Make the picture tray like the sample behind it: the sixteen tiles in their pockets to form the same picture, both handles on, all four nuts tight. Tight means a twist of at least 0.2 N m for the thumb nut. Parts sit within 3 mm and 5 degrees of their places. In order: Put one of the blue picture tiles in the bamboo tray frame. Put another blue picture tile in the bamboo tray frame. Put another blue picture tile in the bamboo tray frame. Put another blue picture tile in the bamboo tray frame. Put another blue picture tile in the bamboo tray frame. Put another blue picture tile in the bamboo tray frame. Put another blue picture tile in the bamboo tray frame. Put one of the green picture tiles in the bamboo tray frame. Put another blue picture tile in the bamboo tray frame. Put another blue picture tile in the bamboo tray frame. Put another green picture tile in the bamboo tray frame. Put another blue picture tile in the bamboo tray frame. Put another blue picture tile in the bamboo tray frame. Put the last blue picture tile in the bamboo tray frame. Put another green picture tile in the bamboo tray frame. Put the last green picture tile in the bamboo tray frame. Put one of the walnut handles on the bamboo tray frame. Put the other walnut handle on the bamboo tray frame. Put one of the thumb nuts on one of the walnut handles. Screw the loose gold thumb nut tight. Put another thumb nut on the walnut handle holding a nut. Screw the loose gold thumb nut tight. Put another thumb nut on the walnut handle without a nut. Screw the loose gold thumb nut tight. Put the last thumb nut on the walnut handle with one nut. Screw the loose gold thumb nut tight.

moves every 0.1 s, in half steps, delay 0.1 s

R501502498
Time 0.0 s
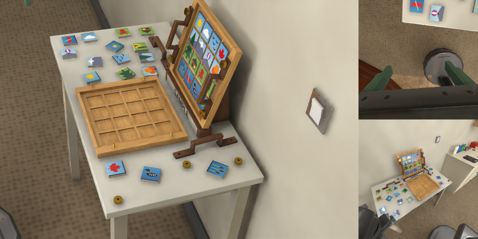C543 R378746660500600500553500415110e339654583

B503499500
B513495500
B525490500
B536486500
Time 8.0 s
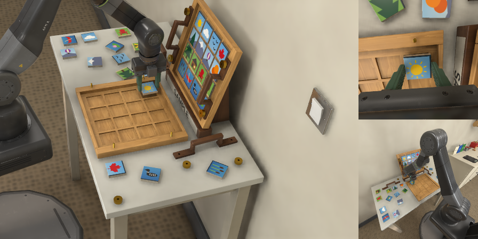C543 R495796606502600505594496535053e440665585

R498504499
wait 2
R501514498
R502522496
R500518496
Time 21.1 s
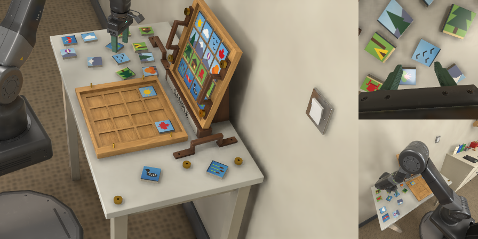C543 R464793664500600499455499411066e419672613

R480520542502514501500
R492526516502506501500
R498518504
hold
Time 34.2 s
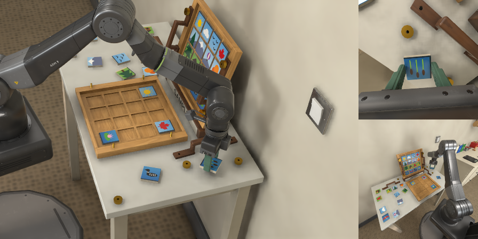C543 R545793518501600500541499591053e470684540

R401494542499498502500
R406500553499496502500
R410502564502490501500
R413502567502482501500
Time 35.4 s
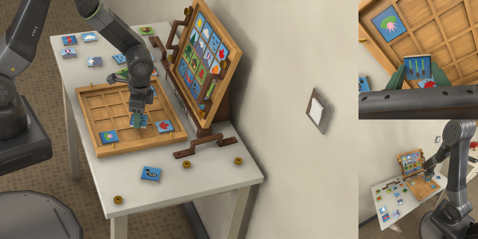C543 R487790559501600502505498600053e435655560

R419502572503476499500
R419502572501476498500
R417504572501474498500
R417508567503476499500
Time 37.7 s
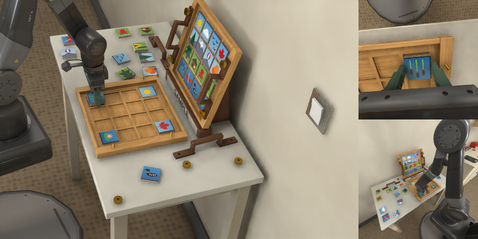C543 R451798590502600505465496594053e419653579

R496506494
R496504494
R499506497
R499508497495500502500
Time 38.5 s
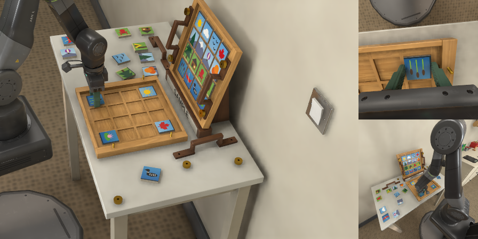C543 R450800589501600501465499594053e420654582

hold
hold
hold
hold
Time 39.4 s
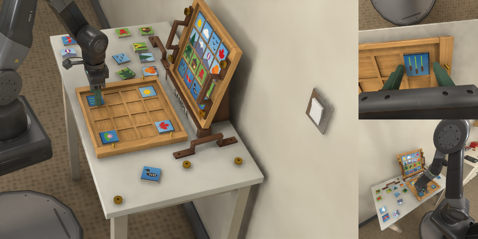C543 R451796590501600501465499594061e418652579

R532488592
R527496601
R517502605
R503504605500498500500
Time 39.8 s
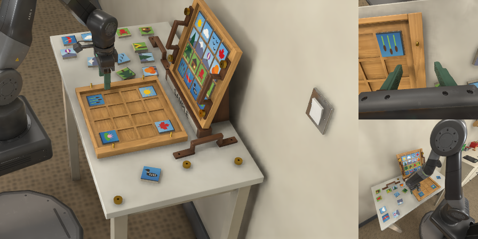C543 R458792609501600500465500594066e417654585

R490504606
R479504605
R469504603
R460504598502498501500
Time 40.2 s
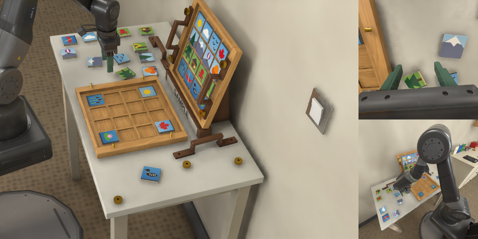C543 R456792633501600500464500593066e415659597

R453504595
R451502594
R448502595
R448504595
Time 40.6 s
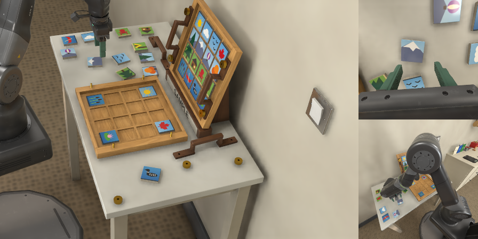C543 R446792655500600500464500593066e409664607

R451504594500498500500
R456506594
R464510589
R475514577
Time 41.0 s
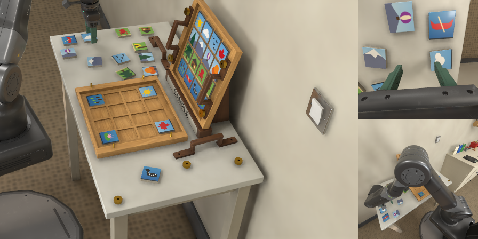C543 R435792677501600500463501593066e403671618

R486520549
R495526520
R500518504
R501508498
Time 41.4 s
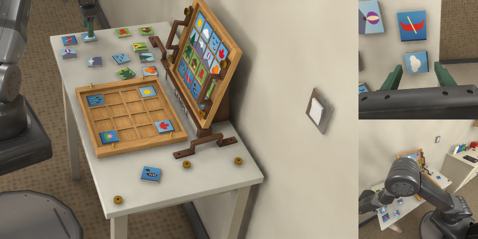C543 R431796688500600500463501593066e401678625

hold
hold
hold
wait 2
R499502497
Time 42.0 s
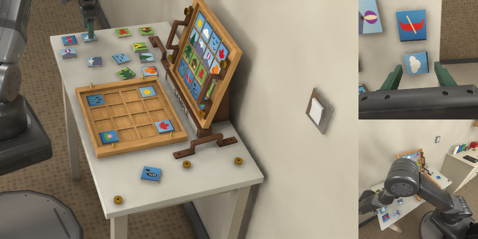C543 R431797688500600500463500593066e401678625

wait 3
R503518495500494500500
R503532493500490500500
R503530495
R501516498
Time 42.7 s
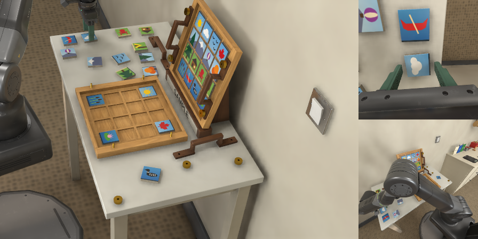C543 R432800688500600500459500591066e402679626

R499508497
hold
hold
R501502498502500501477
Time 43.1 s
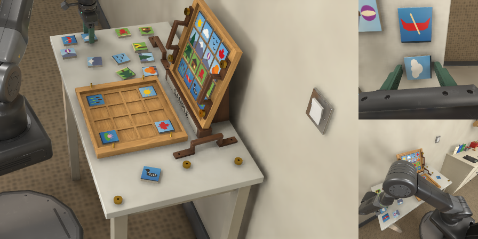C543 R432802687500600500459500591066e402680627

hold
R501504498
hold
hold
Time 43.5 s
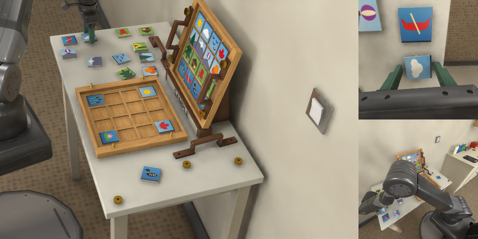C543 R432802687500600501459499591066e402680627

hold
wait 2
R501486498
R503470493
R518458471500506500500
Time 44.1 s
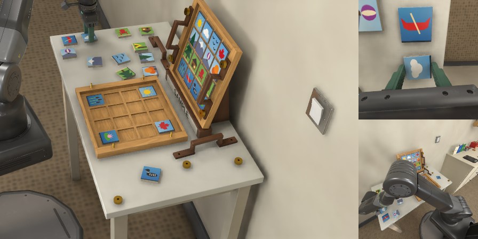C543 R432801687500600501459499591053e402679626

R534456447500514500500
R545466428500526500500
R550480417500536500500
R551494411500538500500
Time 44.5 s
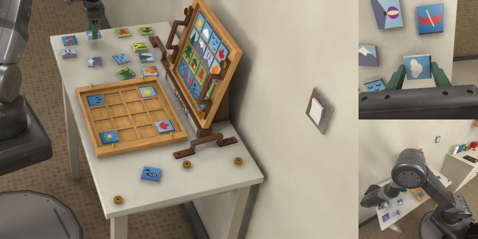C543 R439792677500600501469499595053e405671617

R550502409500540500500
R547504410500540500500
R547502410501540498500
R547502410501540498500
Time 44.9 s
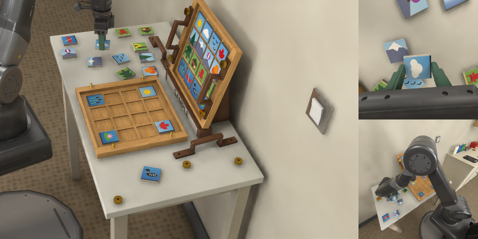C543 R450791658500600502500498600053e411665607

R549502410502540501500
R551502411502540501500
R551504411500540500500
R553504412500540500500
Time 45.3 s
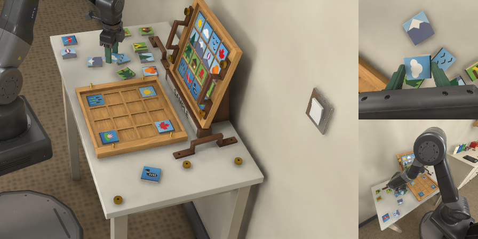C543 R461790638500600503531497595053e417660597

R554504413500540500500
R557502416500540500500
R560502420500540500500
R564504422502540501500
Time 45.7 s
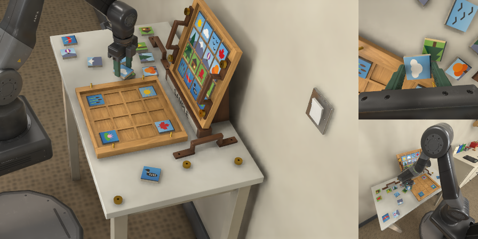C543 R473790619501600504559496581053e424659588

R567504423503540499500
R570504427500540500500
R572506432500540500500
R568512441500538500500
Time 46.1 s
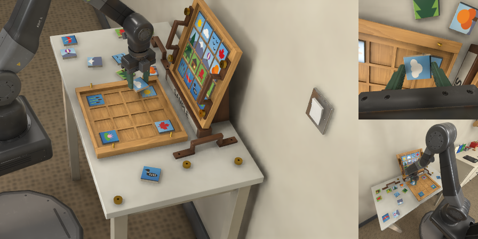C543 R488790602501600505581496559053e433660580

R555520453500534500500
R533526473500524500500
R513528491500512500500
R503518499501504498500
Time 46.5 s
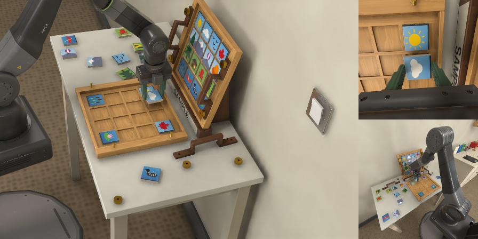C543 R501794592502600505593496537053e442664577

hold
hold
hold
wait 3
R497504501
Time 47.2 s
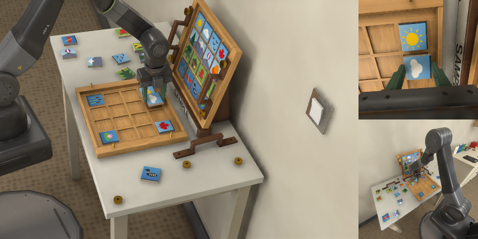C543 R501796592503600505594496535053e444665577

hold
hold
hold
R498514499
R498522499
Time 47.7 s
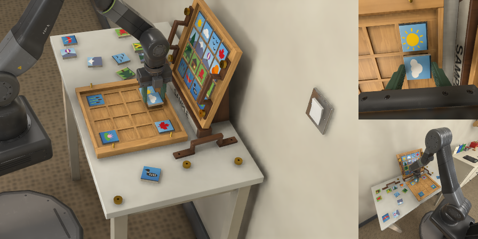C543 R501796592503600505594496535053e444665577

R498518499
R497510496
R496506494
R494504493
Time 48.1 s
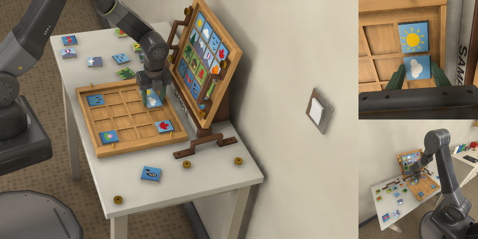C543 R501799591503600505594496535053e445666578

R497506496497500501500
R498508499494500504500
R498508499494500504500
R497506501495500502514
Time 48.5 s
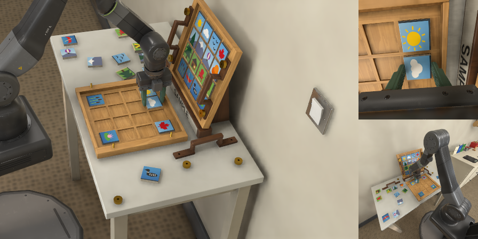C543 R500800591501600503594498535053e446667579

R499504502497500501508
hold
hold
hold
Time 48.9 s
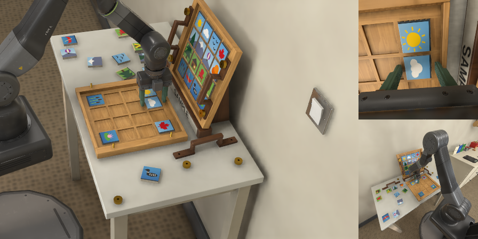C543 R500800591501600501594499535067e446667579

hold
hold
hold
R497490501
R494476508500500500505
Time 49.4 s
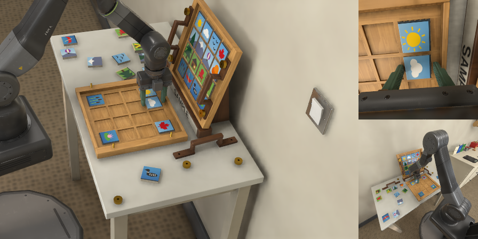C543 R500799591500600501594499535061e446667579

R482472533500498500500
R468476558
R458484575500496500500
R454492582500492500500
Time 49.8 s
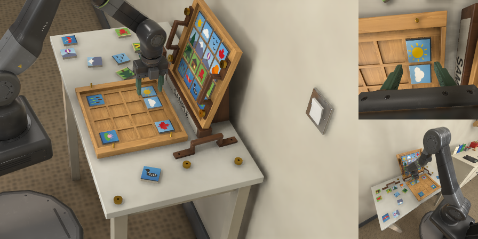C543 R495793600501600501593499536066e440664581

R454500587500492500500
R454502589500492500500
R452504588499492502500
R453504586501492503500
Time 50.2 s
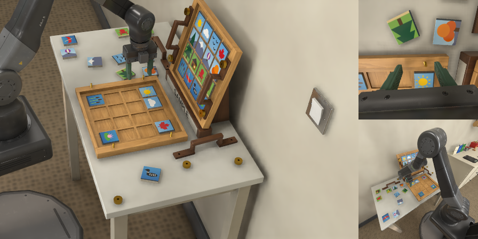C543 R485792620501600500591499542066e433663590

R455504585502492501500
R455504585500492500500
R453504586500492500500
R454506584502492501500
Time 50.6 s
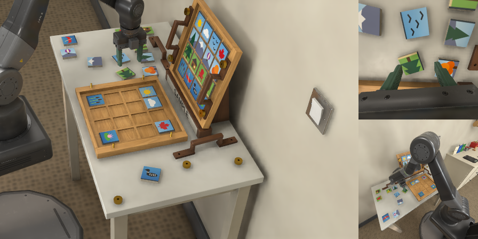C543 R475792639500600500588500547066e426666599

R460510574502492501500
R467514560500492500500
R481520535
R492524512502498501500
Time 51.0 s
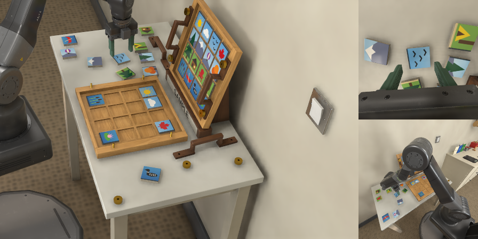C543 R467794654500600500585500552066e421669608

R497518501
hold
R501504498
hold
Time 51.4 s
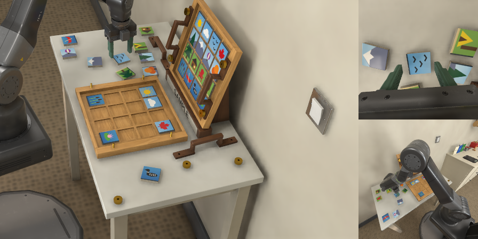C543 R466797655500600500585500553066e422671610

hold
hold
R500518500
R502532501500498500500
R502530501
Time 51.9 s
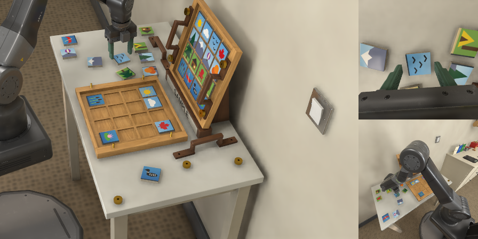C543 R466799655500600500585500553066e422672611

R500518500
hold
hold
R499502497500500500477
hold
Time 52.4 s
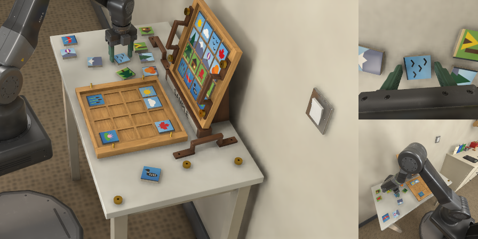C543 R467802656500600500584500554066e423674613

hold
hold
hold
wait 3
R498494499
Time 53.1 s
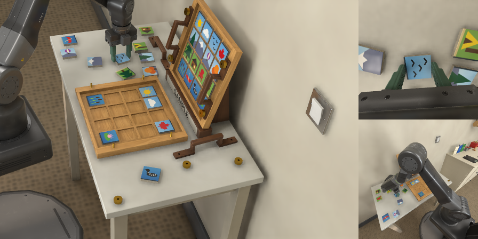C543 R467802655500600500584500554053e423674613

R499482497500502500500
R503466493500512500500
R508456484500526500500
R516452466498548499500
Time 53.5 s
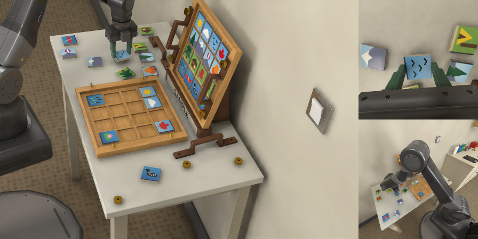C543 R467796655500600500588500548053e422671610

R524456449498566499500
R529468439501572498500
R532480431501574498500
R535490430498576499500
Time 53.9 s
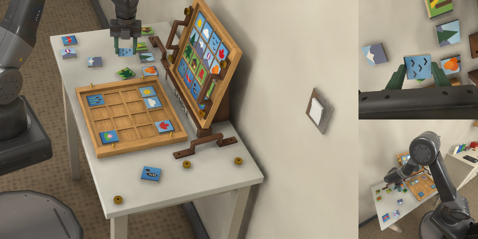C543 R473787643501600500600499500053e422665601

R533500429498576499500
R533502429499574497500
R534502428499574497500
R534504428501574498500
